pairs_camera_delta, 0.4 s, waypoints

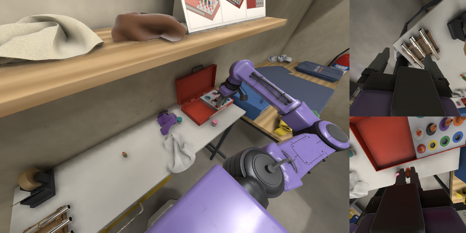R 257 -74 656, -9 57 82, 86 -38 35, 16. L -465 365 254, 1 67 74, 21 -73 65, 94. Base. Head -38 48. Camera 554, 0 -67 -74

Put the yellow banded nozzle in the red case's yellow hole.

R: position x=+47 y=-55 z=+61 rotation rx=+0.4 ry=+0.7 rz=+0.6 grip=-16 | L: position x=+0 y=+0 z=+0 | base forward=+0 left=+0 turn_left=+0.0
